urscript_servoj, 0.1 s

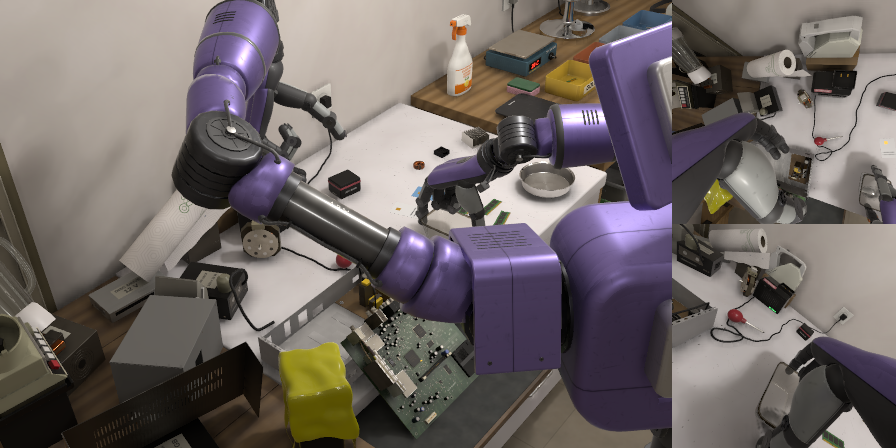R joints 94 -5 -94 79 -115 58 -133, 724 300 43, 0 0 -100, 71 71 0, 101, tips 26 -5 218, 26 169 219, 11 77 122, -17 71 107, -38 70 98. L joints -16 121 27 86 128 -103 103, 608 624 361, -10 -71 -70, 12 -70 70, 104, tips 26 -17 218, 42 -147 220, 11 -147 219, -17 -71 116, -38 -69 104. Torso joints 438. Camera -894 619 1236, 82 -2 -58, -6 -100 -5
servoj([1.6423, -0.0801, -1.6408, 1.3784, -2.0121, 1.0194, -2.3207]) # right
rq_move(101) # right
set_thumb([0.026, -0.005, 0.218]) # right
set_index([0.026, 0.169, 0.219]) # right
set_middle([0.011, 0.077, 0.122]) # right
set_ring([-0.017, 0.071, 0.107]) # right
set_little([-0.038, 0.070, 0.098]) # right
servoj([-0.2773, 2.1049, 0.4746, 1.5001, 2.2376, -1.7960, 1.7975]) # left
rq_move(97) # left
set_thumb([0.026, -0.017, 0.218]) # left
set_index([0.042, -0.147, 0.220]) # left
set_middle([0.011, -0.147, 0.219]) # left
set_ring([-0.017, -0.071, 0.116]) # left
set_little([-0.038, -0.069, 0.104]) # left
set_torso([0.438])

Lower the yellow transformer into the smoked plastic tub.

servoj([1.6490, -0.0799, -1.6365, 1.3809, -2.0063, 1.0246, -2.3212]) # right
rq_move(102) # right
set_middle([0.011, 0.076, 0.130]) # right
set_ring([-0.017, 0.070, 0.115]) # right
set_little([-0.037, 0.070, 0.101]) # right
rq_move(96) # left
set_middle([0.011, -0.148, 0.219]) # left
set_little([-0.037, -0.069, 0.104]) # left
